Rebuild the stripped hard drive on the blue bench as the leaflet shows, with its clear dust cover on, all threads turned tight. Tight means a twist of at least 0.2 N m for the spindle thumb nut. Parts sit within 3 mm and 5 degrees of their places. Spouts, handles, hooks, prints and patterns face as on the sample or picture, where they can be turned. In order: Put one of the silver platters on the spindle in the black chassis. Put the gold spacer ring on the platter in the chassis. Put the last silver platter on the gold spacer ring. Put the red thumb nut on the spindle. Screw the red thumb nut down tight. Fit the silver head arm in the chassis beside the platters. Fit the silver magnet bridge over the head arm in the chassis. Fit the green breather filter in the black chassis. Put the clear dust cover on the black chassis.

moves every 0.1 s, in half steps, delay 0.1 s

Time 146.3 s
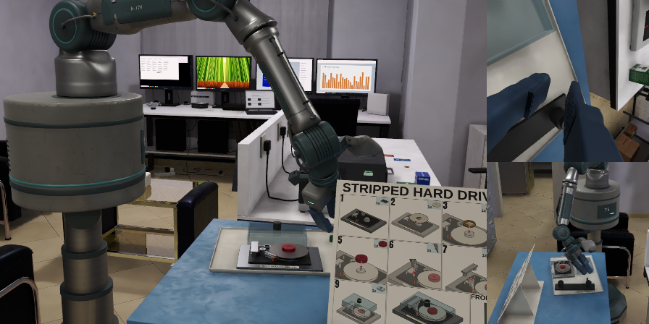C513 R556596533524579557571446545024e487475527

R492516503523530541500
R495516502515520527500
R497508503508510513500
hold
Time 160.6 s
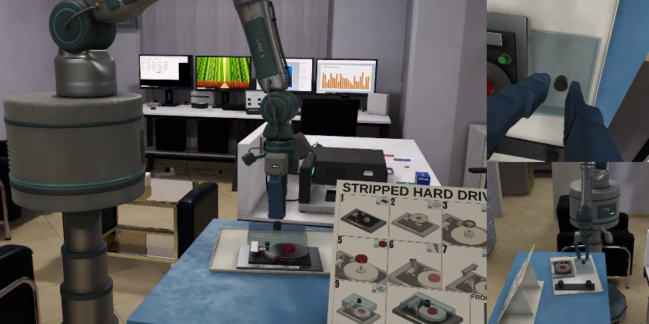C513 R522595533500600500524500597024e487443546

R498518500
R498514500
R496512501
R496510501
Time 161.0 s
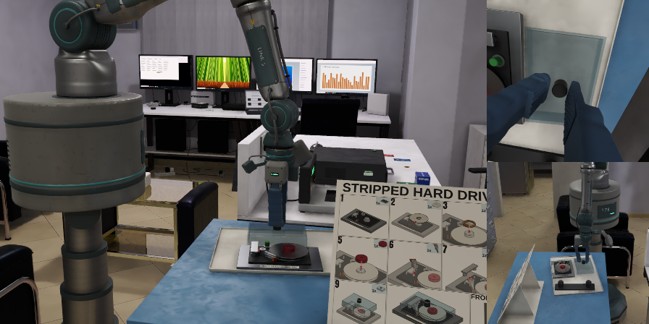C513 R522600533500600500524500597024e488447546

R498504499
R498500499
R498498499
hold
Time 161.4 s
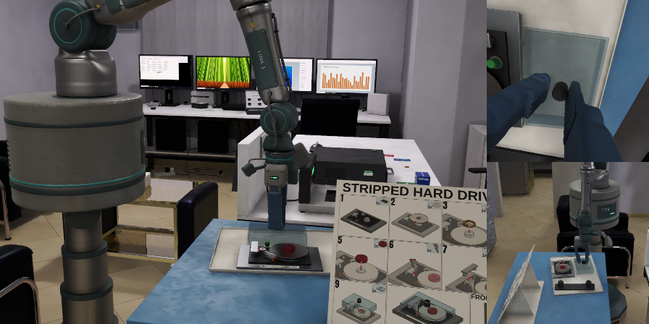C513 R522601533500600500524500597024e489449545

R498498500500500500485
hold
hold
hold
hold
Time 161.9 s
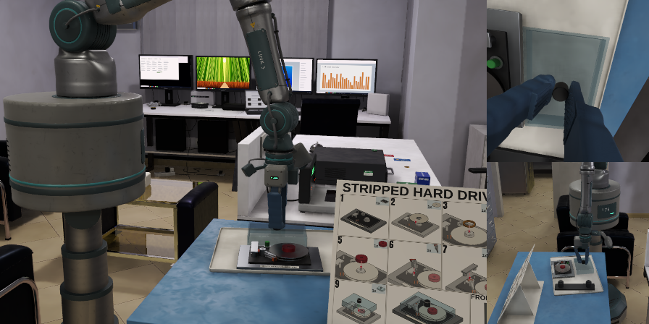C513 R522601533500600500524500597018e489449545

hold
R498476499
R498452490
R497432462
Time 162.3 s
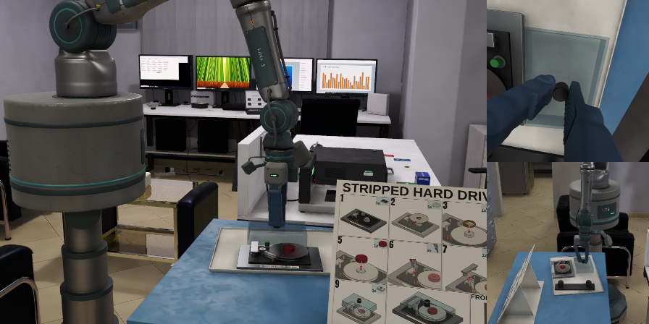C513 R522598532501600500524500597018e488447545

R494430430
R493452401
R494480390
R496506406500500500500
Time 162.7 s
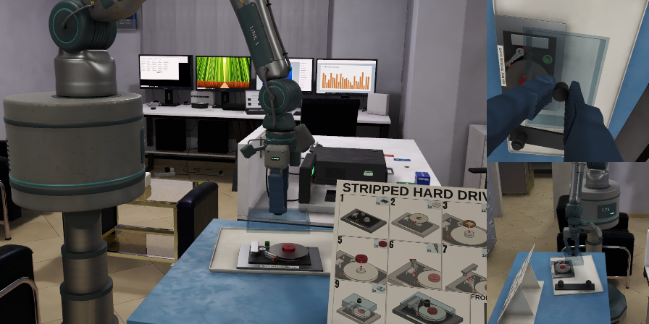C513 R521587516501600501524499597018e481439538

R496520431
R495524464
R497518488
hold
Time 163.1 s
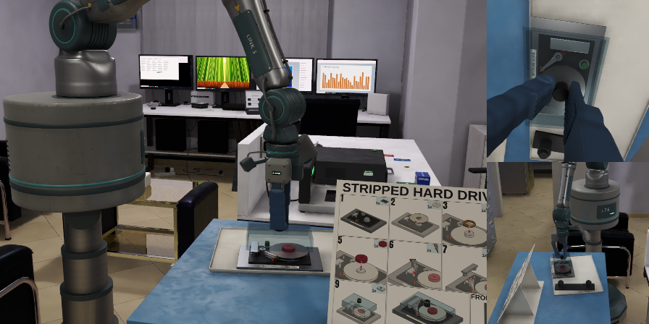C513 R521591503500600501524499597018e479445529

hold
hold
hold
R499506502
R501514504
